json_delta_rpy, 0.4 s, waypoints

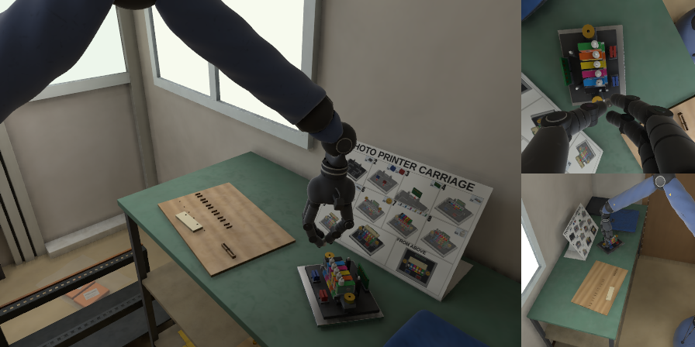R -53 -1062 134, 2 4 -100, 45 89 5, 1, tips 0 -13 176, 15 13 178, -15 8 176. Base. Camera -692 -567 736, 79 -39 -47, -45 -89 -1

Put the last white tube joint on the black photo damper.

{"arm": {"position": {"x": -16.1, "y": -9.8, "z": -24.0}, "rotation": {"roll": -0.3, "pitch": 0.3, "yaw": -0.1}, "grip": 0.00, "thumb": {"thumb_x": 0.0, "thumb_y": 4.1, "thumb_z": -1.9}, "index": {"index_x": 0.0, "index_y": -6.0, "index_z": -3.0}, "middle": {"middle_x": 0.0, "middle_y": 0.3, "middle_z": 0.0}}, "base": {"forward": -0.1, "left": 0.0, "turn_left": 0.0}}
